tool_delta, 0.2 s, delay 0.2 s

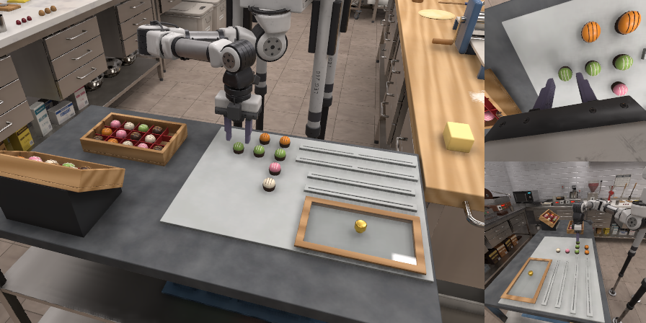R -11 546 863, -1 100 1, 96 1 -27, 41. Base. Camera 603, 0 59 81, 100 0 0

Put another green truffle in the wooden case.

R500500521500500500495 B500500500
